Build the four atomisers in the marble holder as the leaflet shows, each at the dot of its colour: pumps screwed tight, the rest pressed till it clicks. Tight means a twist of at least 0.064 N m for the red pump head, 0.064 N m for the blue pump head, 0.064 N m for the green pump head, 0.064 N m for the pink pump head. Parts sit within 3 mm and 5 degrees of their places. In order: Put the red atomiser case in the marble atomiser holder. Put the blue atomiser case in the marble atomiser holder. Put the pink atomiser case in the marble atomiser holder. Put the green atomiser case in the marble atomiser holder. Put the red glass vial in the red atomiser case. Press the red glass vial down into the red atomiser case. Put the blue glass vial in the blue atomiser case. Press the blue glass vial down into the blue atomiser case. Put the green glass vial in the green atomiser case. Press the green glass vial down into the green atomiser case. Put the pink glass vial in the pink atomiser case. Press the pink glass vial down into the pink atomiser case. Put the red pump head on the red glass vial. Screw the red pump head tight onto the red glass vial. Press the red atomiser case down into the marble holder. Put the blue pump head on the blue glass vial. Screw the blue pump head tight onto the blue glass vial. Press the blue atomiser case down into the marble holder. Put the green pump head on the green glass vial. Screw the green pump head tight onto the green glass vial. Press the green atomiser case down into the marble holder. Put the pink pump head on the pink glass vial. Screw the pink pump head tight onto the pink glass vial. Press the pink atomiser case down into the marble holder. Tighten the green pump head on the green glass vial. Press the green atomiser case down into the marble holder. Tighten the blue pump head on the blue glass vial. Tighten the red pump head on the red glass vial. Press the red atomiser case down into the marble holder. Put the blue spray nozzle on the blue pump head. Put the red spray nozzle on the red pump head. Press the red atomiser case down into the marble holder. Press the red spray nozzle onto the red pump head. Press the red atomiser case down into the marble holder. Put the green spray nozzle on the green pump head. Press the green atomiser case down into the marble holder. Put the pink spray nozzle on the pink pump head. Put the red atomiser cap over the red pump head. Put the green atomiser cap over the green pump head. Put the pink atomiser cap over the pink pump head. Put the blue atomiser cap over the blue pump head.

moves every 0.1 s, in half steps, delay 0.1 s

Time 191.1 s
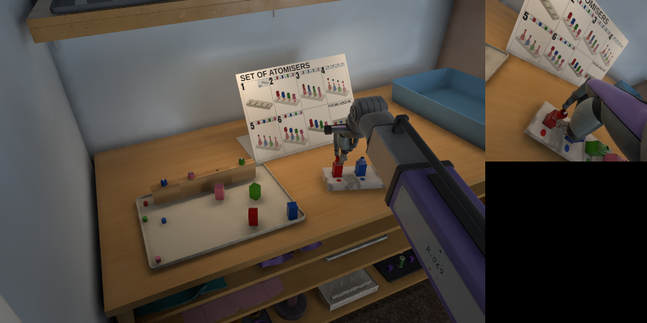C534 R563641457500600500498500600007t511530623i519567622m505538589r491533581l482534572e570594405

Rt496507500i504493500
Rt502507499i498493499
Rt505509499i495493499
Rt506507499
Ri497497499
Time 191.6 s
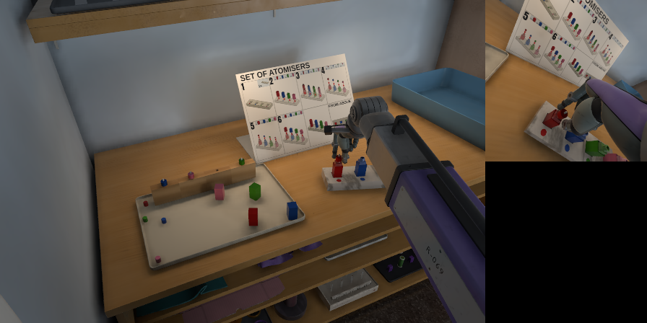C534 R563641457500600500498500600000t503537623i527558622m505539590r491533581l482534572e570594405

Rt506506499
Rt507505498i497499499
Rt508505498i496500499
Rt509505498i495500499
Rt510505498i495498499
